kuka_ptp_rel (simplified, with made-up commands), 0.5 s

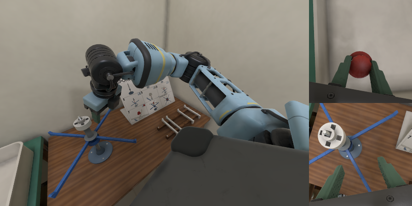R joints 128 44 -82 117 -97 89 55, 510 -162 1025, 38 8 -92, 30 -95 4, 64. L joints 123 74 -93 101 -89 66 0, 554 417 935, 38 -18 -91, -45 -89 -1, 34. Torso joints 382. Base. Head -50 38. Camera 179 -66 1297, 51 -60 -61, -76 -65 0

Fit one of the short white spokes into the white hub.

R: PTP_REL {A1 -1.08, A2 22.23, A3 -0.46, A4 15.00, A5 -0.28, A6 2.53, A7 -2.75}
R: GRIP(52.8)
L: PTP_REL {A1 -0.02, A2 -0.04, A3 -0.01, A4 -0.11, A5 0.04, A6 -0.02, A7 -0.08}
L: GRIP(21.9)
